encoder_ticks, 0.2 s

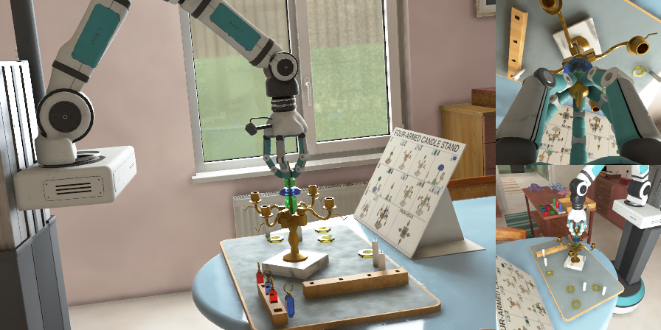R joints -13 24 110 -1 47 -54, 549 108 261, 0 -1 -100, 40 92 -1, 19, tips 0 -18 147, 18 -7 146, 12 13 147, -9 14 146, -16 -5 146. Torso joints 707. Base. Camera 434 -1369 543, 1 99 -17, 100 -3 -9
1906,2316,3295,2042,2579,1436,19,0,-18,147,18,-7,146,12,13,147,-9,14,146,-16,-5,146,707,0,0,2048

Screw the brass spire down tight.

1905,2316,3295,2042,2579,1442,22,0,-20,147,20,-8,146,13,15,146,-10,16,146,-18,-5,146,707,0,0,2048
